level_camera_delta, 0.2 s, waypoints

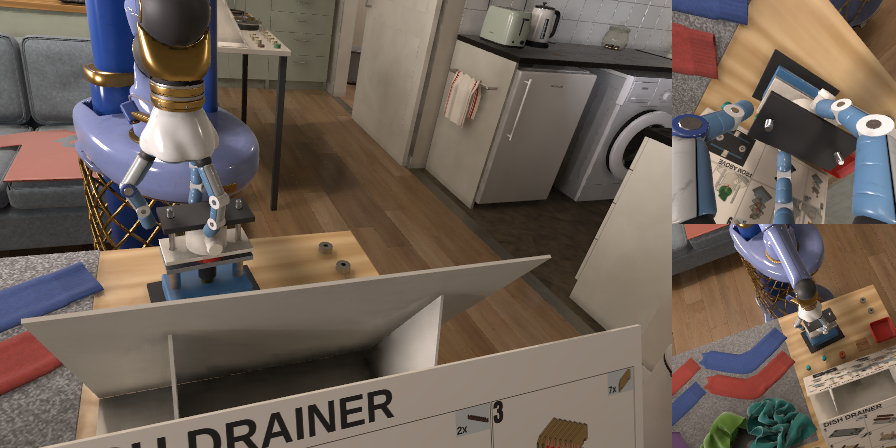R -162 327 530, 0 100 0, 88 0 47, 74, tips 0 -44 146, 39 23 147, -39 22 146. Base. Camera 1285, 6 52 85, 99 -12 0

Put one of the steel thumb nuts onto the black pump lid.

R500486500500501500499t500500500i500500500m500500500 B500500500
